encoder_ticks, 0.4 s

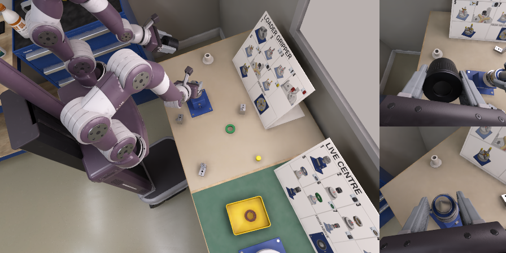R joints -17 0 69 101 149 37 7, 407 -7 184, 52 49 -70, 68 -73 0, 53. L joints -3 -5 36 136 0 -28 168, 403 169 274, 66 -4 -75, -22 -96 -14, 58. Torso joints 836. Base. Camera 242 -560 1085, 6 39 -92, 87 -48 -15
1849,2046,2834,3201,3746,2471,2123,53,2011,1987,2453,3593,2043,1732,3955,58,836,0,0,2048

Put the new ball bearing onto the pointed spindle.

1855,2019,2837,3228,3755,2473,2119,62,2010,1984,2452,3595,2045,1733,3954,48,836,0,0,2048
